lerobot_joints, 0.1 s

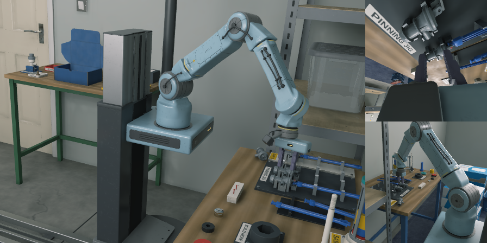R joints 21 44 -11 92 -9 48 -117, 553 -289 66, 1 -11 -99, 95 -30 4, 31. Torso joints 511. Base. Camera 639 -1493 566, -32 89 -31, 93 36 7
{"j1.pos": 21.4, "j2.pos": 43.9, "j3.pos": -11.0, "j4.pos": 92.3, "j5.pos": -9.0, "j6.pos": 47.6, "j7.pos": -116.6, "grip.pos": 43, "t1.pos": 510.6, "forward.pos": 0.0, "left.pos": 0.0, "turn_left.pos": 0.0}

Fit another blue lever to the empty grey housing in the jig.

{"j1.pos": 22.5, "j2.pos": 48.2, "j3.pos": -12.9, "j4.pos": 83.4, "j5.pos": -4.4, "j6.pos": 53.9, "j7.pos": -109.2, "grip.pos": 25, "t1.pos": 511.3, "forward.pos": -0.1, "left.pos": 0.0, "turn_left.pos": 0.0}
